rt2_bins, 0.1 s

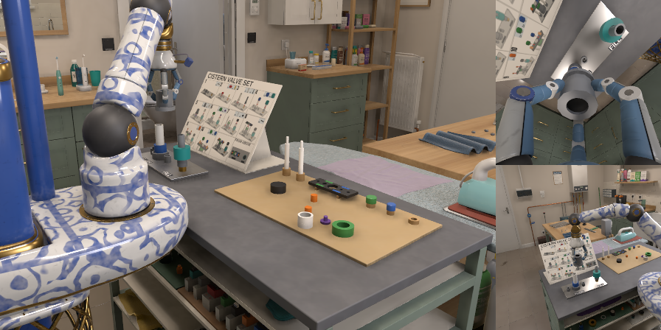R 392 452 224, 0 1 -100, -99 -13 0, 47, tips 0 -32 146, 27 15 146, -28 16 146. Base. Camera -250 -947 503, 54 78 -32, 82 -57 0

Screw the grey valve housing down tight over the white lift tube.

0 126 135 120 128 127 130 196 128 128 128 128 128 128 128 128 128 128 128 128
